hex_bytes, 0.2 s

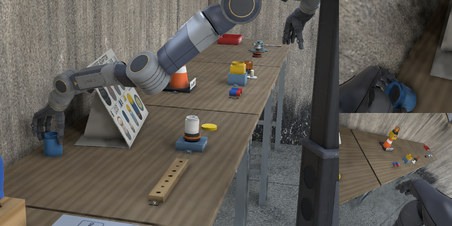R 439 303 1976, 0 100 0, -25 0 97, 96, tips 15 -12 123, 21 106 124, 4 106 125, -13 107 122, -28 104 102. L -365 581 1724, 0 100 0, 70 0 -71, 55, tips 15 -12 124, 21 -83 126, 4 -83 125, -12 -80 122, -27 -84 109. Base. Camera 1494, 0 27 96, 100 -1 0

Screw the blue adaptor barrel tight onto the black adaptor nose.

8008008008008008000008008008008008008008008008008008008008008008008008008008008008009FF82767C7757FA8C97DF8028777F2800800800800819800800800800
